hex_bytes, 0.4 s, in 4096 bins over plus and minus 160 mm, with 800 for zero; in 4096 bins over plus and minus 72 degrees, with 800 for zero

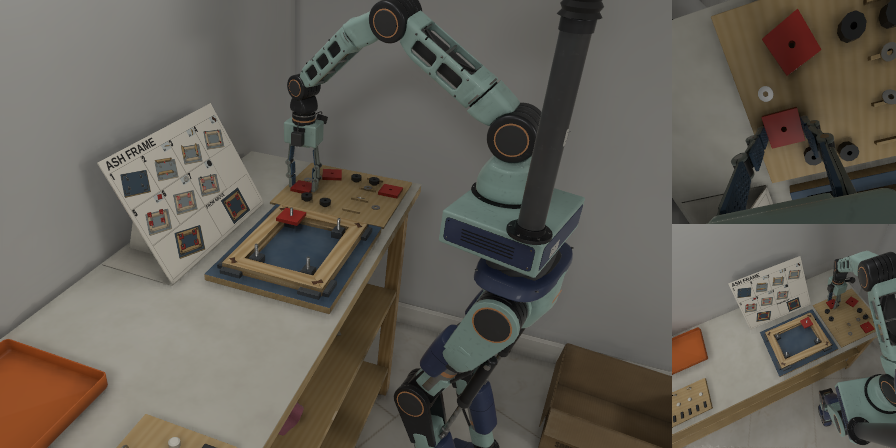R -66 748 1522, 0 100 0, 93 0 -36, 57. Base. Camera 772, 2 50 86, 100 -4 0

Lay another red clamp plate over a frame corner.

7A9855554800800800A6F800800800
